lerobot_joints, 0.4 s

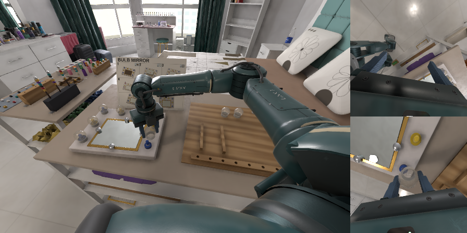R joints 86 31 -93 95 -94 84 61, 475 -103 914, 1 2 -100, 6 -100 -2, 47. L joints 132 80 -108 128 111 -104 144, 311 322 1086, 1 0 -100, 100 7 1, 110. Torso joints 392. Base. Head -26 42. Camera 104 -37 1326, 67 -33 -67, -44 -90 0
{"right_j1.pos": 86.4, "right_j2.pos": 30.5, "right_j3.pos": -93.3, "right_j4.pos": 95.0, "right_j5.pos": -93.7, "right_j6.pos": 83.9, "right_j7.pos": 61.3, "right_grip.pos": 43, "left_j1.pos": 132.4, "left_j2.pos": 79.7, "left_j3.pos": -107.6, "left_j4.pos": 127.9, "left_j5.pos": 110.8, "left_j6.pos": -104.0, "left_j7.pos": 143.8, "left_grip.pos": 100, "t1.pos": 391.6, "forward.pos": 0.0, "left.pos": 0.0, "turn_left.pos": 0.0, "pan.pos": -26.1, "tilt.pos": 42.0}

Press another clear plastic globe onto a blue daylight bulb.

{"right_j1.pos": 85.8, "right_j2.pos": 28.2, "right_j3.pos": -93.2, "right_j4.pos": 94.3, "right_j5.pos": -93.9, "right_j6.pos": 83.4, "right_j7.pos": 62.6, "right_grip.pos": 31, "left_j1.pos": 132.4, "left_j2.pos": 79.7, "left_j3.pos": -107.6, "left_j4.pos": 127.9, "left_j5.pos": 110.8, "left_j6.pos": -104.0, "left_j7.pos": 143.8, "left_grip.pos": 100, "t1.pos": 391.6, "forward.pos": 0.1, "left.pos": 0.1, "turn_left.pos": 0.0, "pan.pos": -26.1, "tilt.pos": 42.0}
